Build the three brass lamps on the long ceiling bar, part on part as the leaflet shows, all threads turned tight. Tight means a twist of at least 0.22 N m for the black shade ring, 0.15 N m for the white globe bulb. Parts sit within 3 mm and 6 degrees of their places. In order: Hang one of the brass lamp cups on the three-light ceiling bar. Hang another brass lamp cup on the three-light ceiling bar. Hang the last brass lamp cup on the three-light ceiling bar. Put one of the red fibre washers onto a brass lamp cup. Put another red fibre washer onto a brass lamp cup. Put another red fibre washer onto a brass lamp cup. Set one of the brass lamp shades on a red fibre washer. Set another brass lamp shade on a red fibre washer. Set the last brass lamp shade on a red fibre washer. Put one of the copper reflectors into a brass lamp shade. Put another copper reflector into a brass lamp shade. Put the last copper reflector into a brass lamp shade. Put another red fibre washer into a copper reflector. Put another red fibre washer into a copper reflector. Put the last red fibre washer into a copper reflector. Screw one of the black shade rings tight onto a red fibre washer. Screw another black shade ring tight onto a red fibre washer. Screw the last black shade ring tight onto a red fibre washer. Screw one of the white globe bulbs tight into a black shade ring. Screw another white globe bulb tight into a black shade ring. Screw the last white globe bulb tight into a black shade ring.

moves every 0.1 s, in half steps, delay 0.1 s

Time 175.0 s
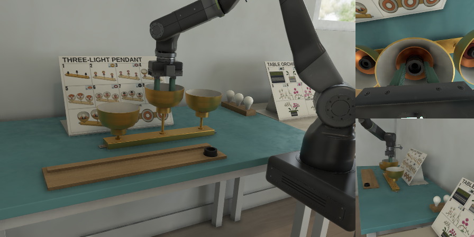C518 R487572526499600500591501542041e555463487

R503500500500622500500
R503500500500620500500
R503500500500620500500
R503500500500620500500
R503500500500622500500
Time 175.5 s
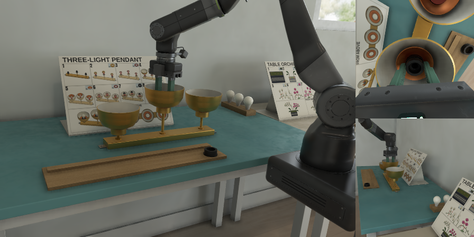C518 R488572526500600500571501429041e555463487

R503500500500622500500
R501500498500620500500
R501500498500620500500
R501500498500620500500
R503500500500622500500
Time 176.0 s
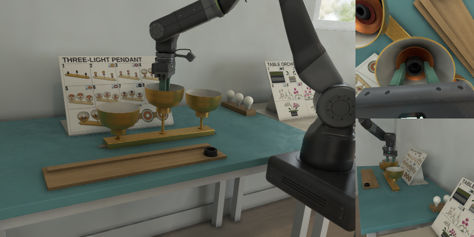C518 R488572526500600501479501402041e555463487

R503500500500622500500
R503500500500620500500
R503500500500620500500
R503500500500622500500
R503498500500622500500
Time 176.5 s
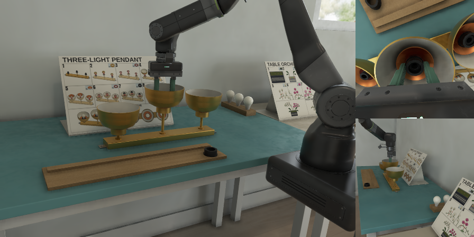C518 R487572526501600500403501475041e555463487

R503498500500620500500
R503498500500620500500
R503498500500622500500
R503498500500622500500
R503498500500620500500
